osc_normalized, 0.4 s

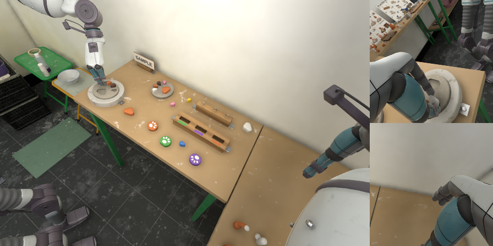R 894 -395 266, 0 0 -100, 100 1 0, 119, tips 21 -14 152, 30 130 154, 6 130 155. L 503 348 65, 0 0 -100, 24 97 0, 9, tips 22 -37 153, 23 -77 155, 9 -55 78. Base. Camera 487 -366 610, 35 48 -80, 87 -49 8

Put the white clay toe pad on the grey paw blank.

[0.000, 0.000, 0.000, 0.000, 0.000, 0.000, -1.00, 0.000, 0.000, 0.000, 0.000, 0.000, 0.000, 0.000, 0.000, 0.000, 0.011, -0.002, -0.018, -0.001, 0.003, -0.016, 1.00, 0.000, 0.000, 0.000, 0.000, 0.000, 0.000, 0.000, 0.000, 0.000, 0.000, 0.000, 0.000]
